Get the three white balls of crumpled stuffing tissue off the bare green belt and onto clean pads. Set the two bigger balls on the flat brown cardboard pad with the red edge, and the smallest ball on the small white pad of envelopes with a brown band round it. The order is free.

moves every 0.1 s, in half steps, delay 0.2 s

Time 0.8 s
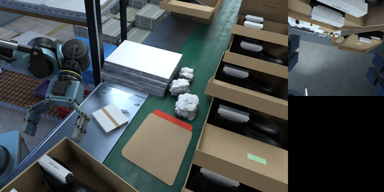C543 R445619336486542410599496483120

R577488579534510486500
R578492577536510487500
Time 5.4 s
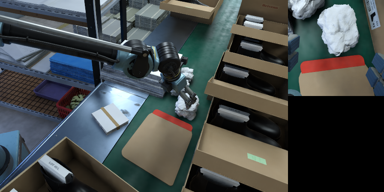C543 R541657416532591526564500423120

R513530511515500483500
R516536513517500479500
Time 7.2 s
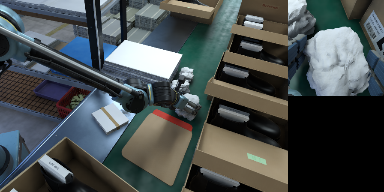C543 R555679427558566548564500423086

hold
R501478503500502500500
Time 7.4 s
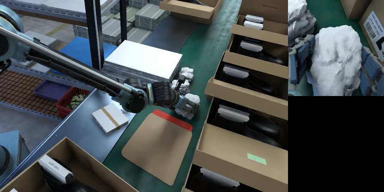C543 R555679427558566548564500423080

R498454499500504500500
R487434485500510500500
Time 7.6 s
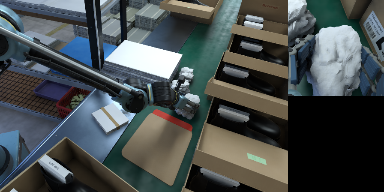C543 R556677427558566548564500423079

R476428468500518500500
R460444446501526498500
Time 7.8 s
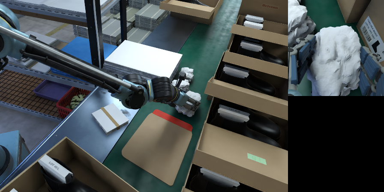C543 R555673427558566547563500422078

R450470430501532498500
R445488421501536498500
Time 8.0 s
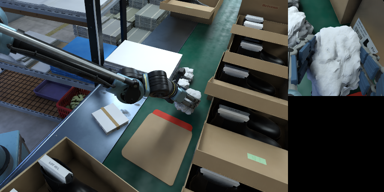C543 R552666423562566542557500418078

R444496420501538498500
R445498419501538498500
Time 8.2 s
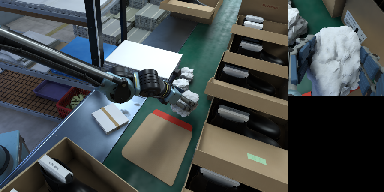C543 R547664415567566535547500412078

R444500420500536500500
R447512427500536500500
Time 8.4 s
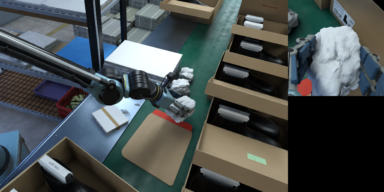C543 R541664407571565526534500406078

R455530437498534499500
R474546462498526499500
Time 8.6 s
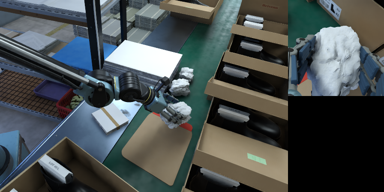C543 R536664399574565517522501403078

R488554483499516502500
R497548496499508502500
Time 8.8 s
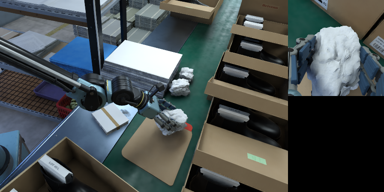C543 R532668393576565509511500401078

R498532499499504502540
R498514499
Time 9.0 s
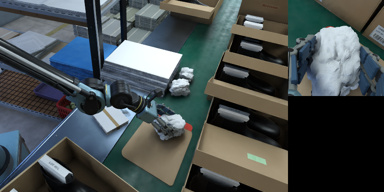C543 R531675392576565505506501400078

R498504499
R498500499500500500500
